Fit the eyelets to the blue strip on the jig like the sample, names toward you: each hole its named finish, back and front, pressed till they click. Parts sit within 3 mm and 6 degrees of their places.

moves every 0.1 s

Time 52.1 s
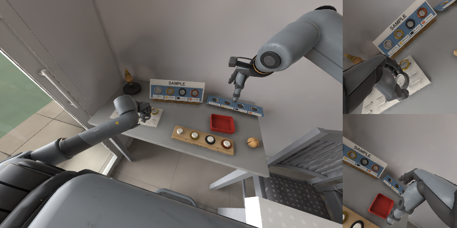C551 R566576344499600500528501596096t517487622i529606623m506607625r482607621e620546257 L466631353500600500478500402049t516487623i526422625m506422624r487460560e390591272

R531528531501502500500 L549497480500516500500e513506518
R530529530 L548499480500519500500
R530529530501501500500 L550500479500518500500
R531529530500502500500 L551502479500516499500
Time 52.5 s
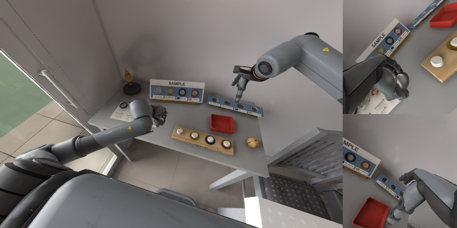C551 R580589357500600500530500595096t517487622i529606623m506607625r482607621e620552258 L487631344499600500454500411049t517487624i526422625m506421625r487459559e397595280

R531529530 L551504480500513499500
R530530530501501500500 L547506481499508500500
R529530530501502499500 L541506483
R528531529501502499500 L530505487
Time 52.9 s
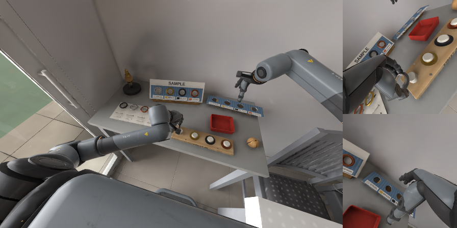C551 R594602370500600499533501594096t517487622i529606623m506607625r482607621e616557263 L508633336499600500443499418049t517487624i526422625m506421625r487459559e410603286

R527533528501502500500 L518503492
R527534528 L508502496500500499500
R525534527501502500500 L502501499
R520535521
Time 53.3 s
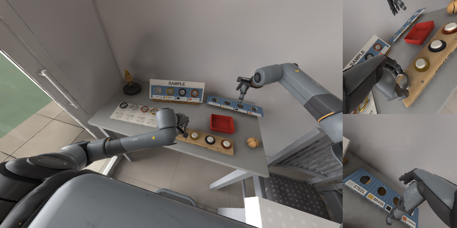C551 R606618381500600499535501593096t517487622i529606623m506607625r482607621e609563271 L513634334500600500443500418049t517487624i526422625m506421625r487459559e414605287

R513534515
R507526508
R502516504
R499507501
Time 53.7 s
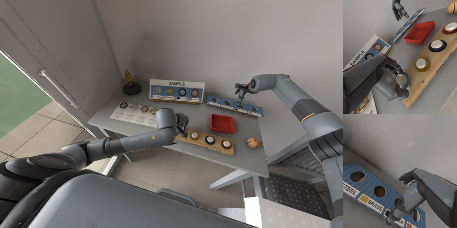C551 R610630385500600499536501593096t517487622i529606623m506607625r482607621e604567275 L513634334500600500443500418049t517487624i526422625m506421625r487459559e414605287

R499502500
hold
hold
L499504500
